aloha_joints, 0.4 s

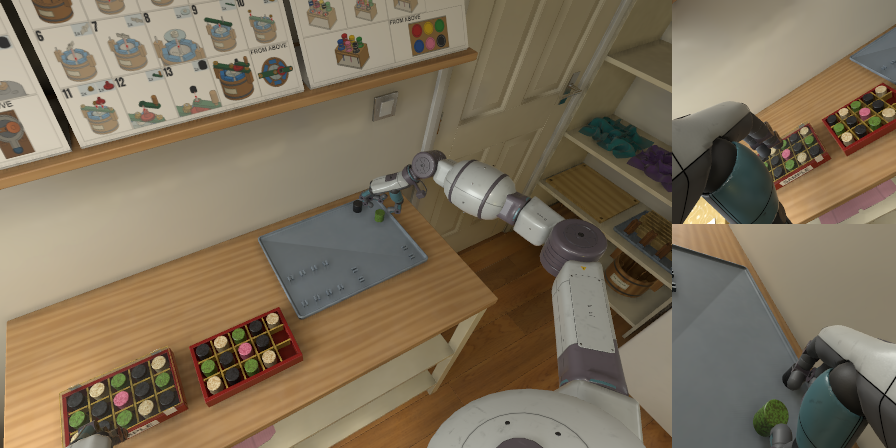R joints 128 49 -98 66 117 -53 -37, 938 -361 52, 3 3 -100, 71 70 4, 28, tips 24 25 133, 25 92 135, 9 54 93. L joints 98 115 -28 132 108 -77 30, 425 450 331, 0 -1 -100, -100 -1 0, 119, tips 21 14 152, 30 -130 154, 6 -130 154. Torso joints 323. Base. Camera 199 222 1024, 58 -32 -75, -47 -88 1
[1.717, 1.999, -0.480, 2.312, 1.882, -1.338, 0.521, 1.00, 0.021, 0.014, 0.152, 0.030, -0.130, 0.154, 0.006, -0.130, 0.154, 2.229, 0.860, -1.707, 1.143, 2.038, -0.918, -0.648, 0.23, 0.024, 0.025, 0.133, 0.025, 0.092, 0.135, 0.009, 0.054, 0.093, 0.323, 0.000, 0.000, 0.000]

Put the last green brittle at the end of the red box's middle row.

[1.718, 2.000, -0.481, 2.312, 1.882, -1.338, 0.520, 1.00, 0.021, 0.014, 0.152, 0.030, -0.130, 0.154, 0.006, -0.130, 0.154, 2.197, 0.864, -1.699, 1.149, 2.030, -0.895, -0.655, 0.16, 0.024, 0.030, 0.133, 0.026, 0.085, 0.135, 0.009, 0.054, 0.092, 0.323, 0.000, 0.000, 0.000]
